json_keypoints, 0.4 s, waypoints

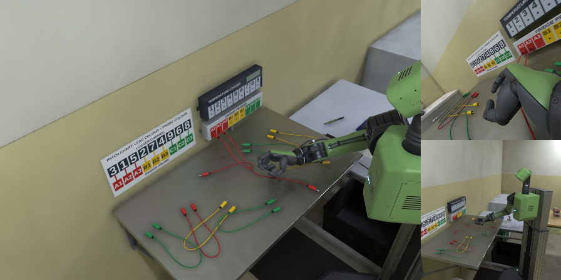R 438 -183 68, 52 80 -29, 85 -47 23, 9, tips 17 30 106, 18 64 108, 6 44 74, -10 40 66. Base. Camera 399 747 1030, 18 -74 -65, -98 -17 -8
{"arm": {"points": [375.4, -279.4, 103.2, 425.9, -176.6, 64.8, 450.4, -190.1, 71.6], "thumb": [16.9, 30.0, 106.1], "index": [18.0, 64.0, 107.9], "middle": [6.5, 43.6, 73.9], "ring": [-9.8, 39.9, 66.0]}, "base": [0.0, 0.0, 0.000]}

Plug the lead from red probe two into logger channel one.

{"arm": {"points": [381.6, -293.7, 119.7, 395.4, -188.6, 61.5, 422.2, -190.3, 72.1], "thumb": [16.9, 30.1, 106.1], "index": [17.2, 64.7, 107.2], "middle": [5.7, 43.6, 73.9], "ring": [-9.8, 39.9, 66.1]}}
